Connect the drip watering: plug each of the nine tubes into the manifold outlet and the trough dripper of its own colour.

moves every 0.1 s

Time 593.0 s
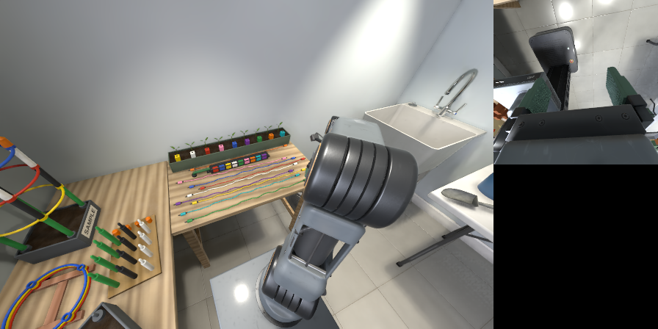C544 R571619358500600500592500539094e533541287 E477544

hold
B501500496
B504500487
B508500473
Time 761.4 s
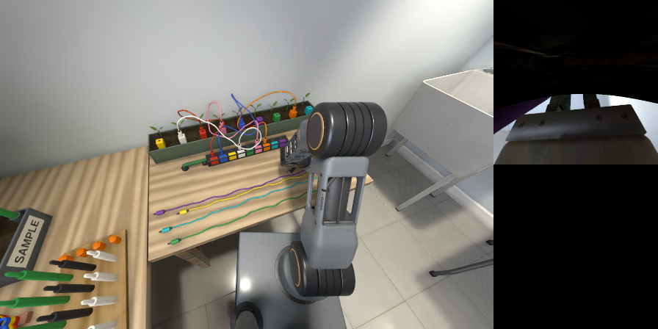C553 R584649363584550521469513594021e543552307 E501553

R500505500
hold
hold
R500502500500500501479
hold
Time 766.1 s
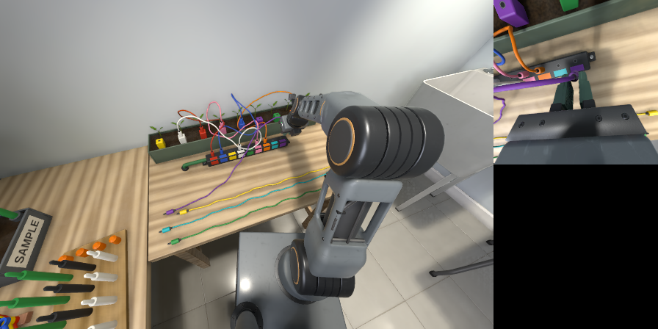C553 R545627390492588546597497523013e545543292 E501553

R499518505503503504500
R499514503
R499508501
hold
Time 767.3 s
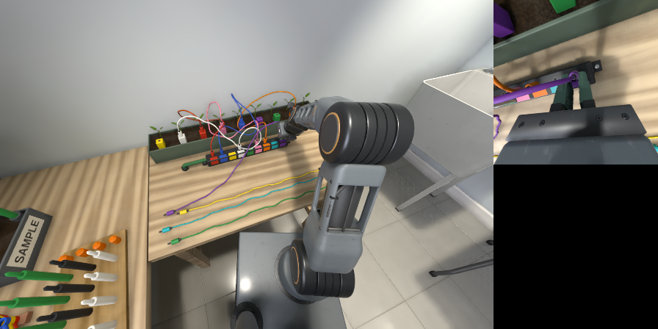C553 R543638396488587548598502520013e545548301 E501553

R500506501
R500507499
hold
R500505499
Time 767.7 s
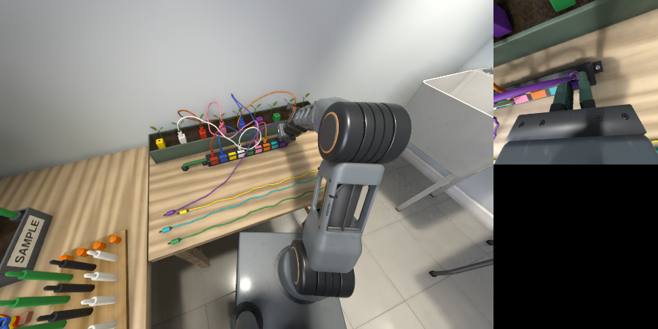C553 R543639396488586549598502520013e545548302 E501553

hold
hold
R500508499498500500500
R500511498497500499500
R500514498
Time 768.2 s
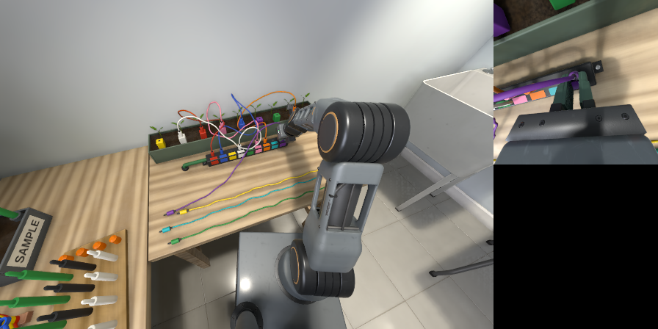C553 R543640396488586549598502520013e545548302 E501553

R500518498496500499500
R500521498495500500500
R500523498
R500522498495500499500
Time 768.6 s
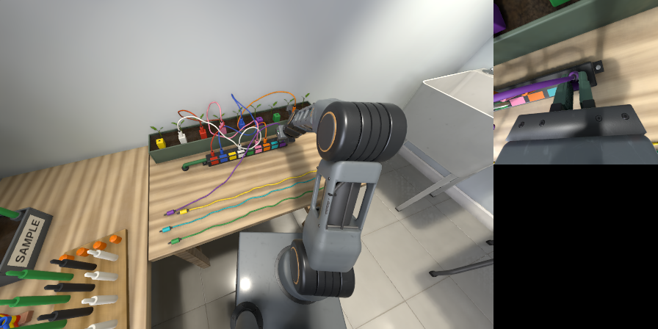C552 R543641396489586549598501520013e545549304 E501553

R500523498494500499500
hold
R500522498
R500517498495500500500
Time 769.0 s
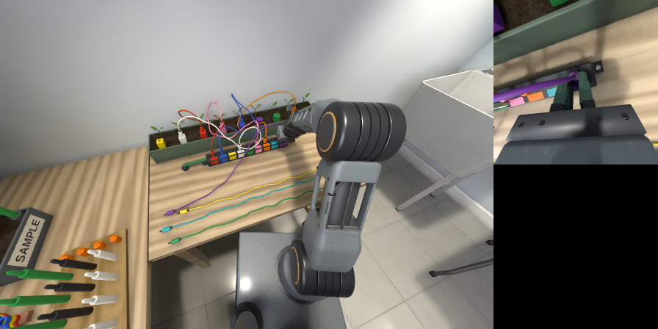C552 R544641397490586549598501520013e545549304 E501553

R500510498496500501500
R500505499498500501500
R500500499499500501500
R500499499
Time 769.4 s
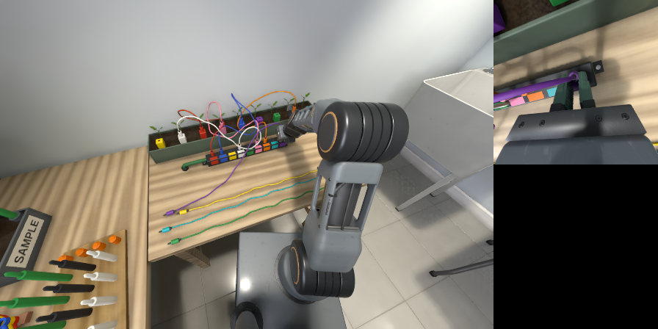C553 R543641395489586549598501520013e545548302 E501553

hold
hold
R500499499499500500519
hold
hold
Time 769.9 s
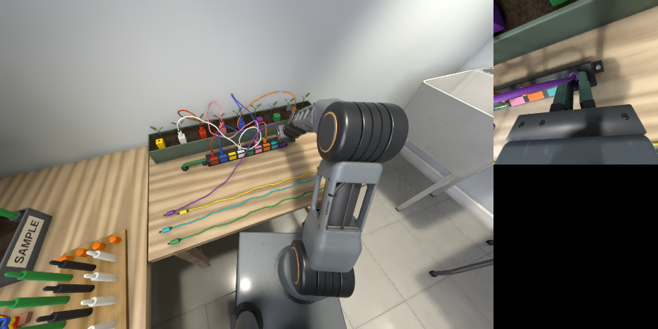C553 R543641395489587549598501520013e545549302 E501553

hold
hold
hold
hold
hold
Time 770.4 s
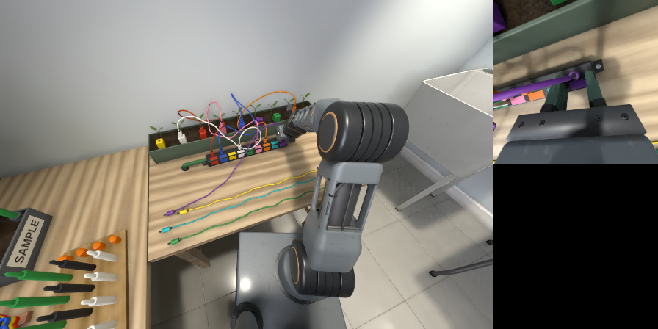C553 R543641395489587548598502520032e545548302 E501553

R501496497
R502488490
R504478481500501501500
R506471474498502501500
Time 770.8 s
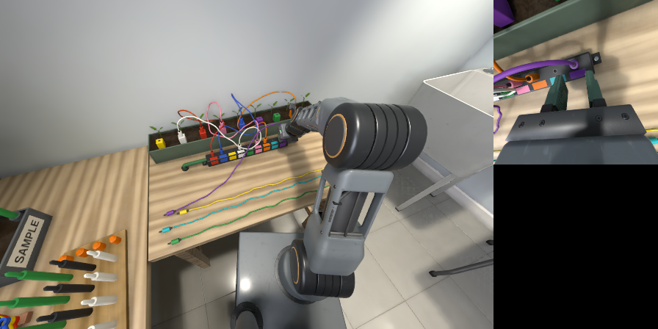C553 R545635390489587548598502519032e545546297 E501553

R507467470494504503500
R507463466490507505500
R503462463487509506500
R495465461485509507500
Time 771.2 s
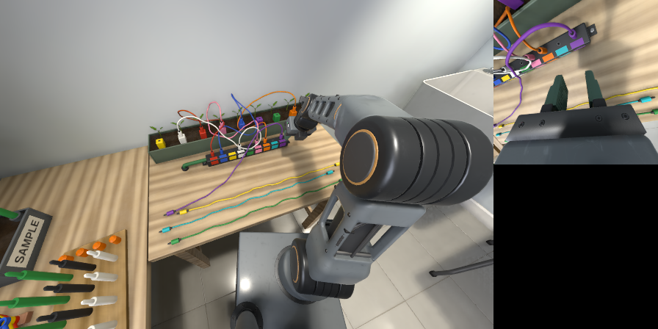C553 R546619376487592537599511508032e545540282 E501553

R483473461485509507500
R471480461485509507500
R461488464485509507500
R456493467485510507500
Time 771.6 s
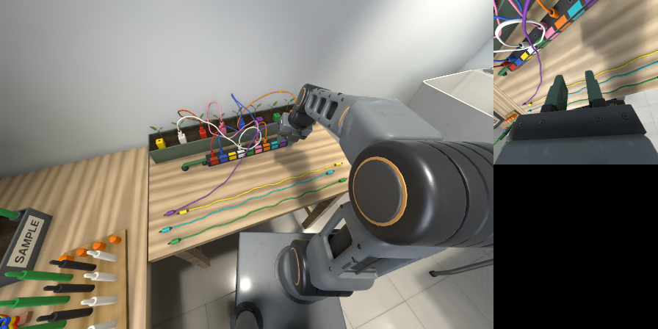C553 R536612362482596522598520494032e543538271 E501553

R454496469485510507500
R453498471486509507500
R453499472486509507500
R451500472485509507500
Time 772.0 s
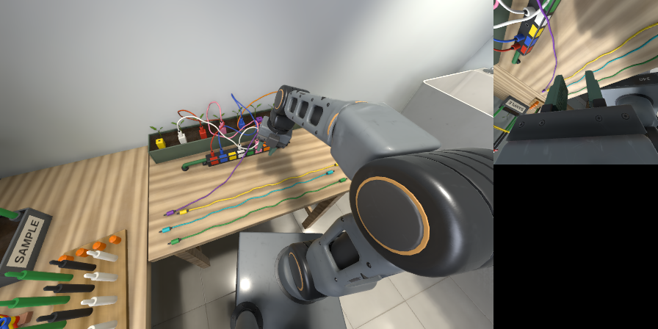C553 R514611348474596504593526474032e542538267 E501553

R451500473485509508500
R452501475486509508500
R452502476486510507500
R451503476485510507500
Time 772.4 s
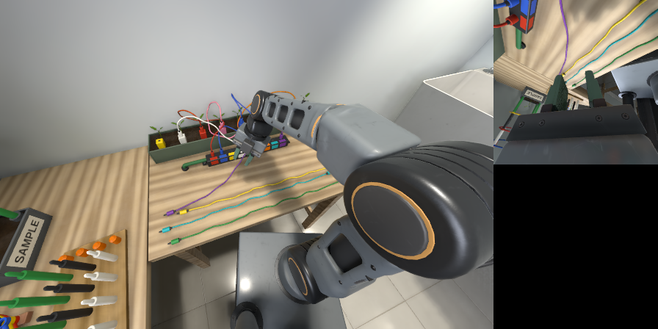C553 R495611338464593489585528456032e541538268 E501553

R451504476485509507500
R451505476485509508500
R451506477486510508500
R452508478486510508500
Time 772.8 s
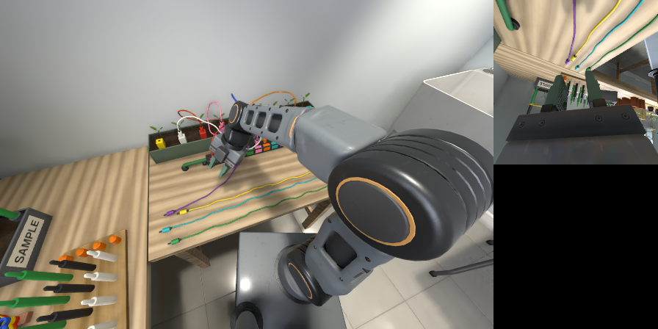C553 R475613328452585477575526440032e538538271 E501553

R452510477485509507500
R453512478485509507500
R454514478486510507500
R455518478486510508500
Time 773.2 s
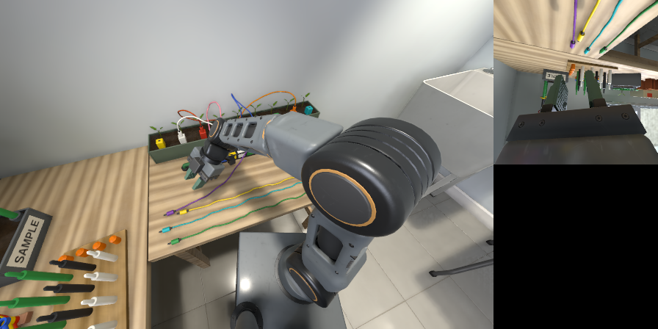C553 R456619319441574468564519426032e532540277 E501553

R457522480486510508500
R459527482486510507500
R464530484486510507500
R472531489486510507500
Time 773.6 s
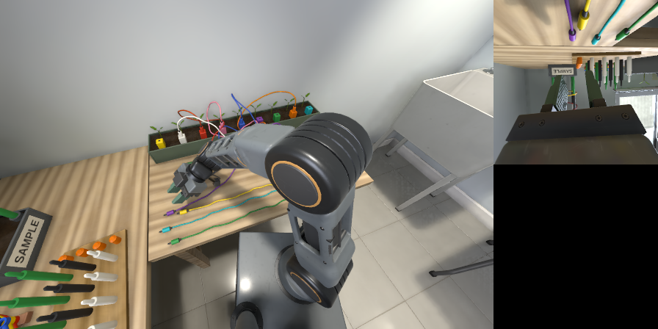C553 R440629312430561464552509415032e522543284 E501553

R481530493486509507500
R487527496488508506500
R493519498492506504500
R497509499
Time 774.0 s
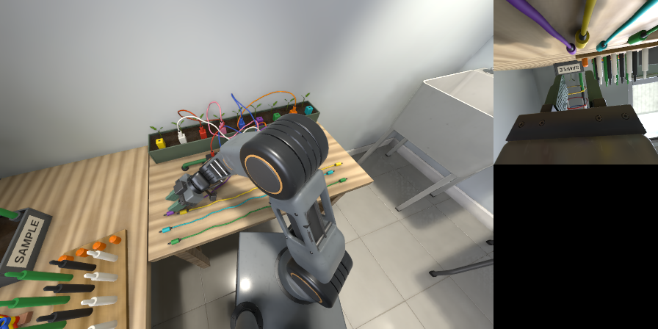C553 R435639310422550463543500410032e514549291 E501553

R500503500499501501500
hold
hold
hold
R495504497500501500491
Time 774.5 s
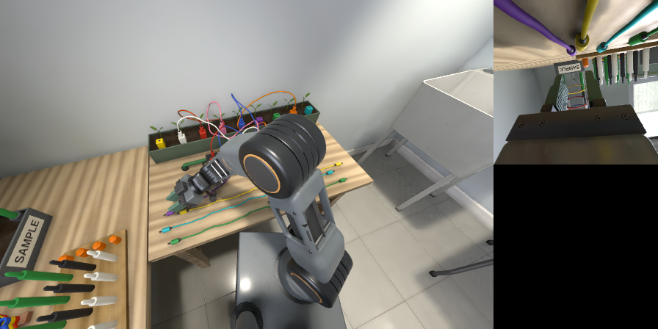C553 R435639310422550463543500410032e514549291 E501553

R490508495
R488513494500501500500
R490515495500501500500
R494516497500502500500
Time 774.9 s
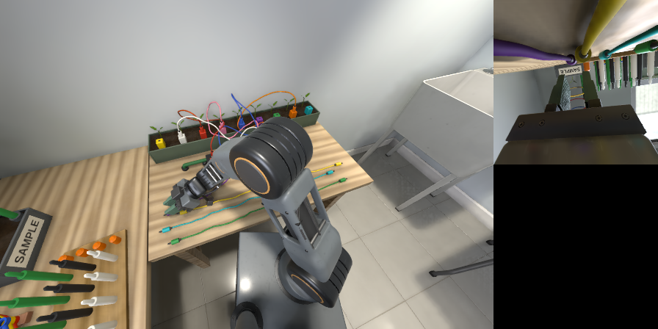C553 R431644308421550464541500409023e509552292 E501553

R496515498
R498512499
R499510499
hold
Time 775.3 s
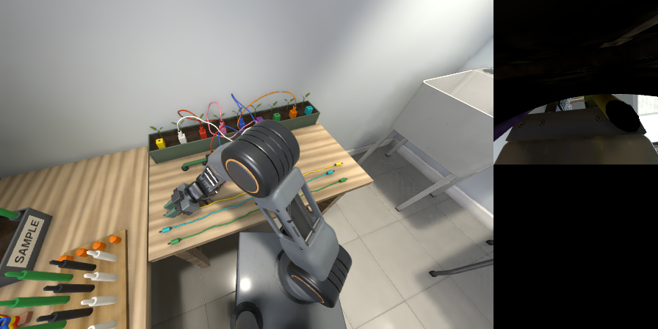C553 R430649308421550465540500408023e506554294 E501553

R500502500
R500502501501500500477
hold
hold
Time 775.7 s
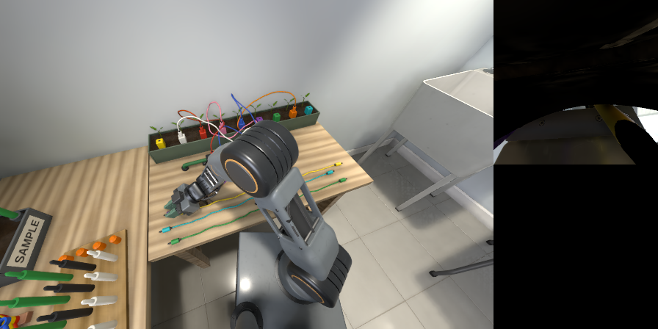C553 R430649308421550465540500408024e506554294 E501553

hold
hold
hold
hold
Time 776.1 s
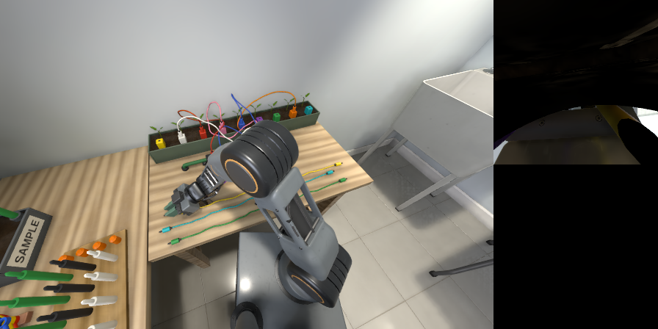C553 R430649308421550465540500408014e506554294 E501553

hold
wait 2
R504492503
R508481506
R512468510502498499500
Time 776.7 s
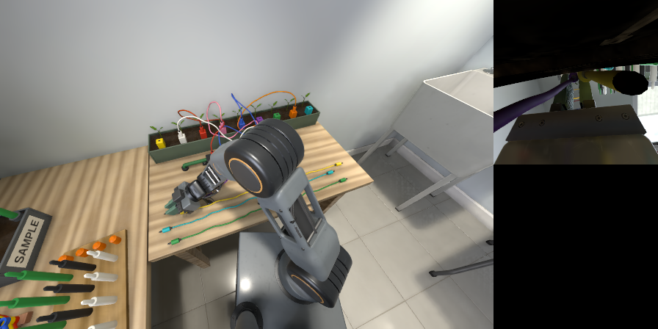C553 R432646309421550466540500408013e509552293 E501553

R515461513505496497500
R518456518509494495500
R520454520512492494500
R521455523513491494500
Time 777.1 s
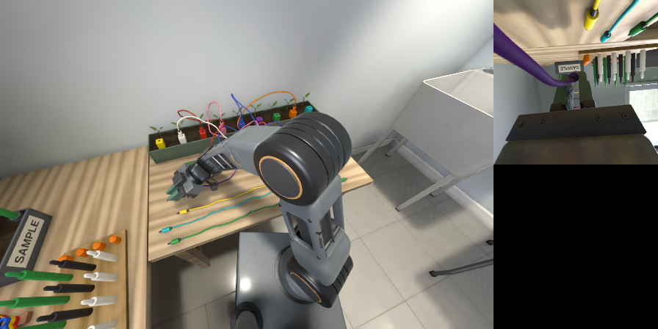C553 R439629316427558466548508412013e520545286 E501553

R522456525513490493500
R523460527513490493500
R524462529513491493500
R526464531513491494500
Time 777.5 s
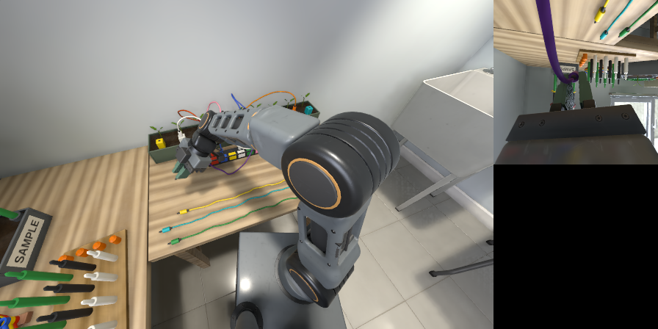C553 R448611327437571469560519422013e528541282 E501553

R527466532513490494500
R528469534513490493500
R528472535513491493500
R528476536513490494500
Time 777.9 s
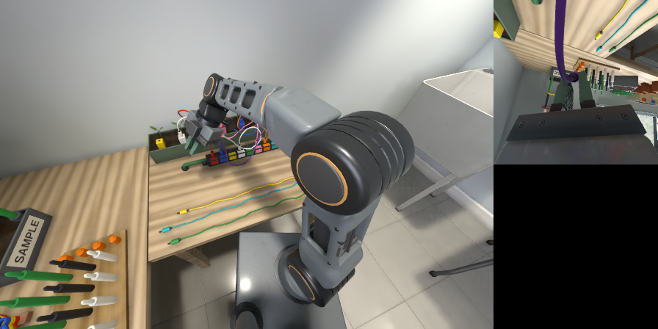C553 R460598341448582475572526435013e530541283 E501553

R529478538514490494500
R529481538513491494500
R530483539513491493500
R530486540513490493500
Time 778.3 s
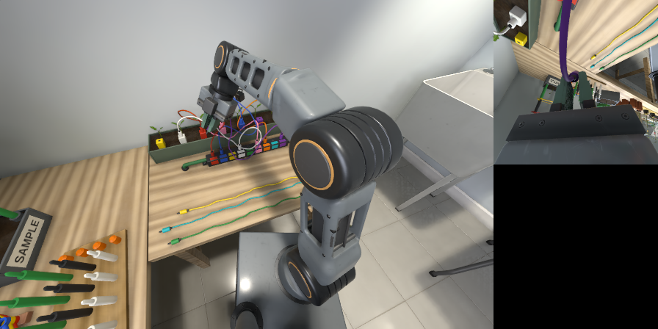C553 R473589357459590485582530451013e531543288 E501553

R529488540513490493500
R530490541514490494500
R530492541514491494500
R530493540513491494500
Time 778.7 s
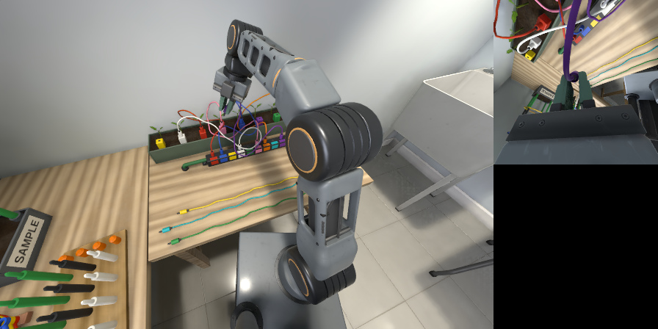C553 R485585373468595498591529469013e531546296 E501553

R531493541513491493500
R531494541514491493500
R531496540514491494500
R531498540513491494500
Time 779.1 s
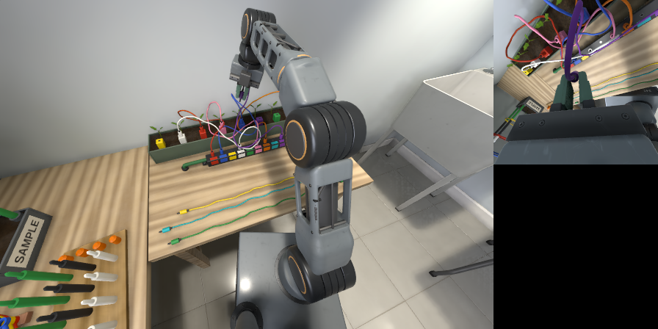C553 R498582390477597512596525487013e532550304 E501553

R532499540513491493500
R532502540514490493500
R531506538514490494500
R528518531514491494500
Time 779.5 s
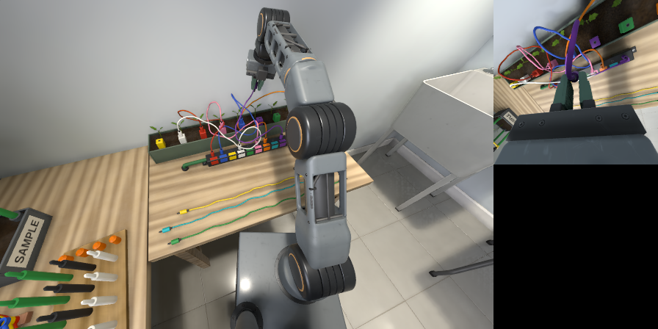C553 R511583406483595527599516505013e534555312 E501553

R523530522514491494500
R514542508514491493500
R506549496513492494500
R500549491510493495500
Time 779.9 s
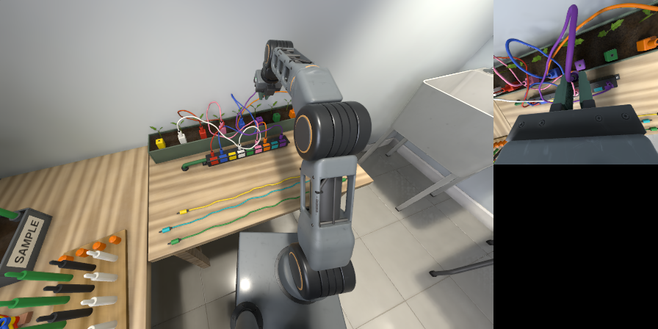C553 R518599411487589543598505520013e537551306 E501553

R500543493507495496500
R500535497504497498500
R500526498
R500514499
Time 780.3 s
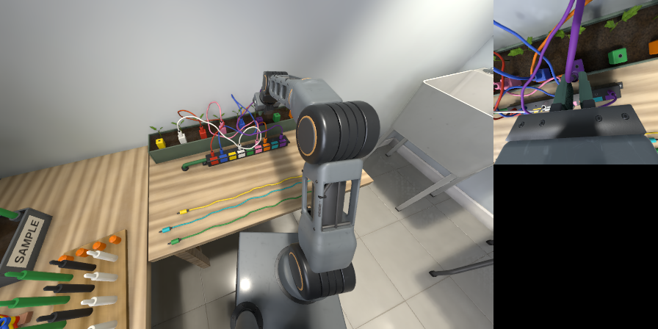C553 R518613409488586549597500525013e537550304 E501553

hold
hold
hold
R499507504499500501500
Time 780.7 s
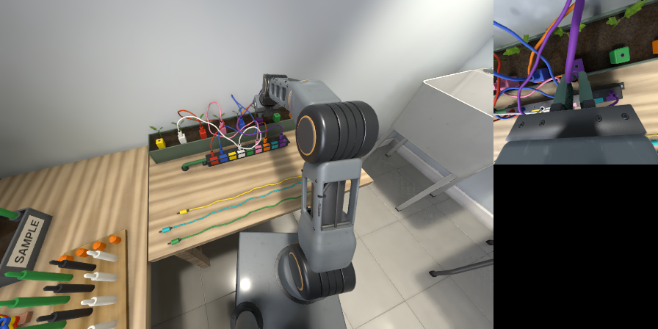C553 R518616409488586549597500525013e537550304 E501553

R499514507498500503500
R499516507
R499511504
R499506502
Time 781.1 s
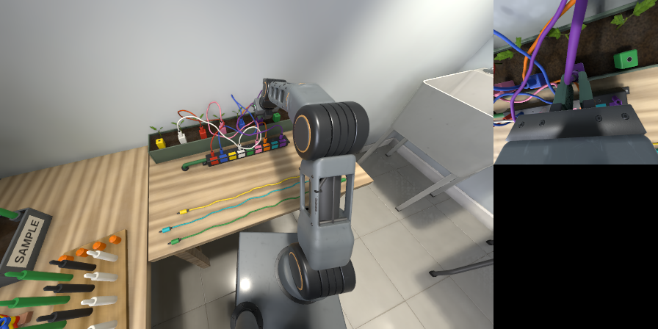C553 R518621412485587547597503525013e537552308 E501553

R499505502
R500506501
R500507500
R500507499
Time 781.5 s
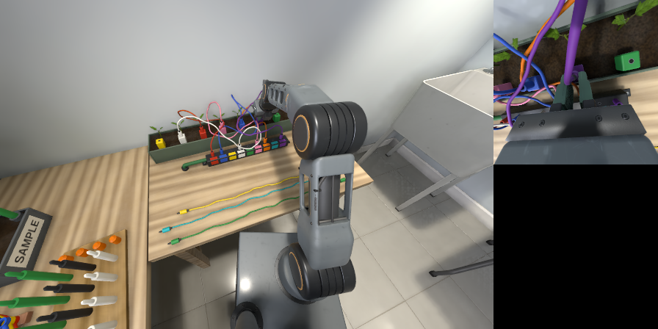C553 R518623413485586548597503525013e536553309 E501553

hold
hold
R500509498497500500500
R500514497496500499500
R500518497495500499500
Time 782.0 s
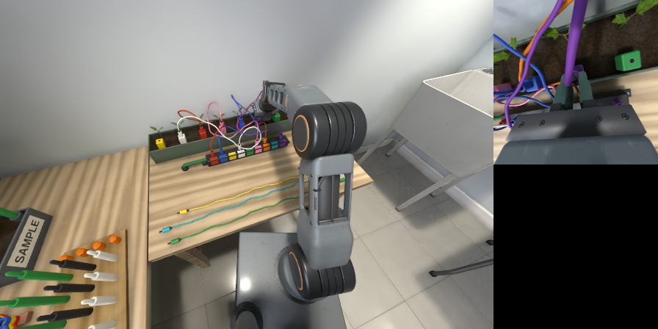C553 R518624413486587548597503524014e536553309 E501553

R500521497
R500523497494500499500
R500527497493500498500
R499528497492499498500
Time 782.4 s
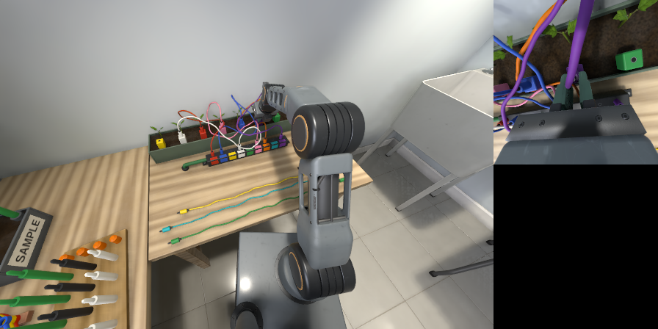C552 R518625413486587548597502524014e536554311 E501553

R499528497
hold
hold
R499516498495500500500
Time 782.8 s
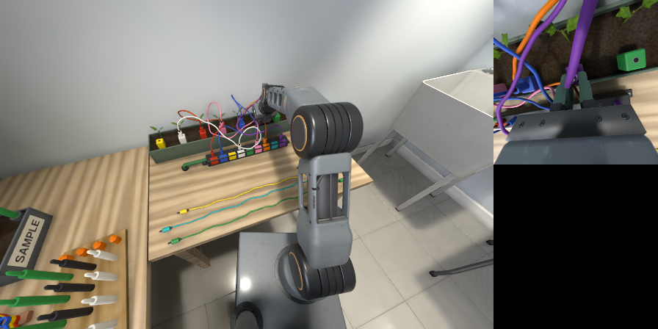C552 R518626413486587547597502525013e536554311 E501553

R499508498497500500500
R499501498499500501500
R499495499500500501500
R499494499
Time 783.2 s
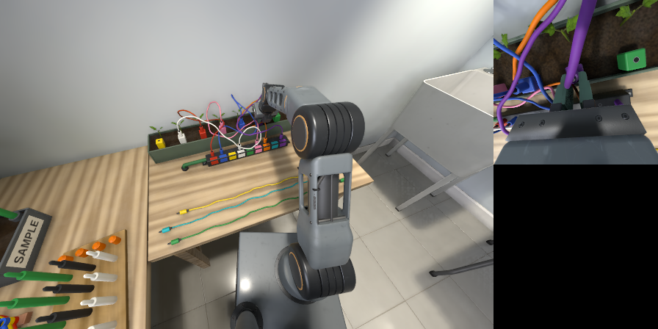C553 R518626412486587546597502524013e536554309 E501553

hold
hold
R499494499501500501519
hold
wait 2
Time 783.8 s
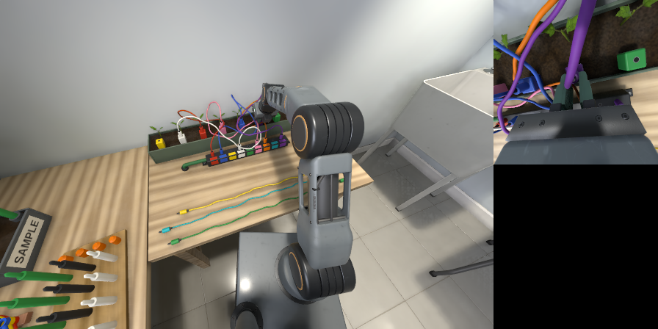C553 R518625412486587547597503524019e536554310 E501553

hold
hold
hold
hold
R501495498
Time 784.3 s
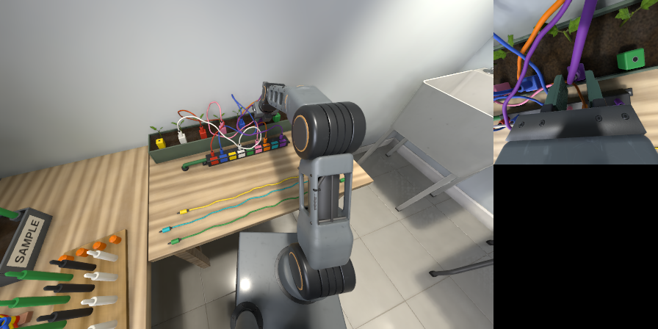C553 R518625412485587547597503524032e536553309 E501553

R501484496
R502472494
R503462492
R504455489498502501500
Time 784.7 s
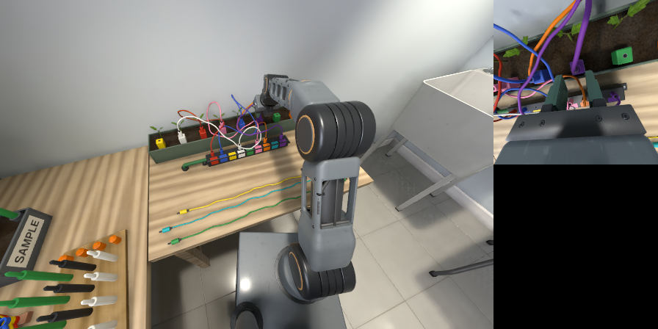C553 R518615410485587547597503524032e537550305 E501553

R503449486493505504500
R503448483489507505500
R504448482488509506500
R505449479488509506500
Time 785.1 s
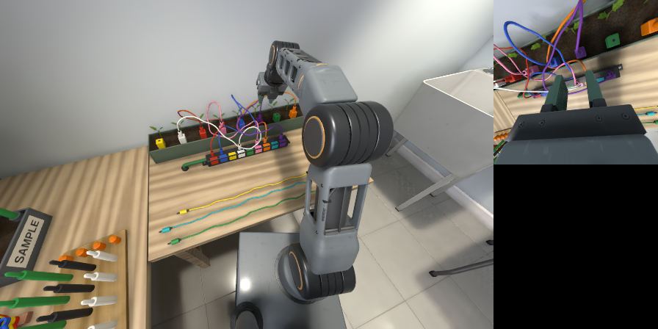C553 R520593403484591537598512514032e538547300 E501553

R506451476488509506500
R504456469488509506500
R501464461488509506500
R493474456488508506500
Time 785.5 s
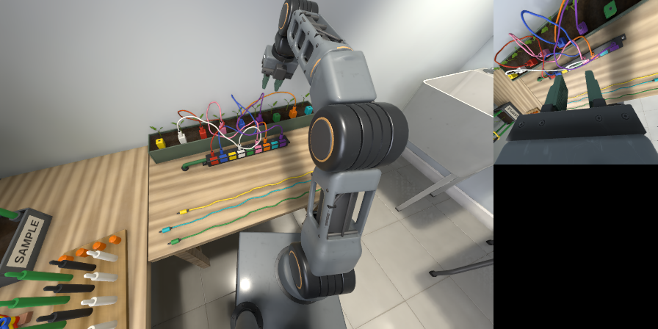C553 R521575390480595524598521499032e540545296 E501553

R482485454488508506500
R473493454487509506500
R468498455487509506500
R466500457488509507500
